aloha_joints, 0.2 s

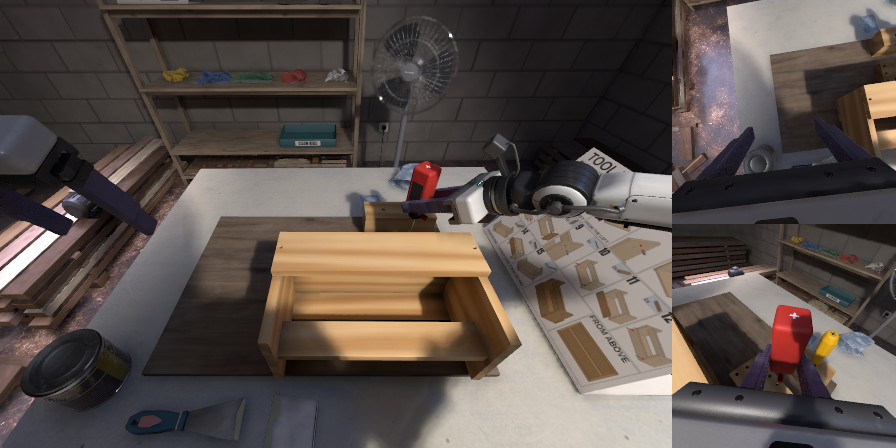R joints 106 59 -120 106 -100 18 15, 602 -176 182, 63 52 -57, 64 -76 2, 42. L joints 112 75 -83 123 -84 97 -132, 413 325 290, 34 0 -94, 0 -100 0, 112. Torso joints 318. Base. Head 0 43. Camera 152 0 532, 73 0 -68, 0 -100 0
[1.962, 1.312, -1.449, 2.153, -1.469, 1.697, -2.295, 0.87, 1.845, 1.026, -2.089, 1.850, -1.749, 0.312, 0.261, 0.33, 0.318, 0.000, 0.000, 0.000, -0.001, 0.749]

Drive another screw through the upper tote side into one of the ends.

[1.963, 1.312, -1.448, 2.152, -1.468, 1.699, -2.295, 0.87, 1.851, 1.029, -2.087, 1.851, -1.726, 0.322, 0.243, 0.25, 0.317, 0.000, 0.000, 0.000, 0.002, 0.749]
